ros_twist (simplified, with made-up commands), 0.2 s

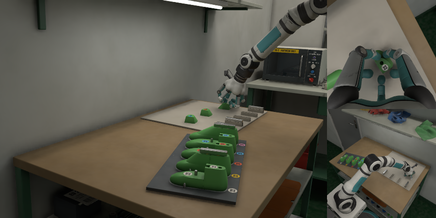R 749 -223 32, 47 -14 -87, -88 -14 -45, 31, tips 0 -16 139, 18 -5 147, 16 22 109, -16 22 108, -26 -9 108. Base. Camera 135 1314 385, 52 -82 -23, -84 -54 3

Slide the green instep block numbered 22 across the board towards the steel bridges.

twist: {linear: {x: 0.000, y: 0.000, z: 0.000}, angular: {x: 0.00, y: 0.00, z: 0.00}}
gripper: {position: 0.033}
thumb: {thumb_x: 0.000, thumb_y: -0.015, thumb_z: -0.002}
index: {index_x: 0.000, index_y: 0.000, index_z: 0.000}
middle: {middle_x: 0.000, middle_y: 0.000, middle_z: 0.000}
ring: {ring_x: 0.000, ring_y: 0.000, ring_z: 0.000}
little: {little_x: 0.000, little_y: 0.000, little_z: 0.000}
cmd_vel: {linear: {x: 0.000, y: 0.000}, angular: {z: 0.00}}
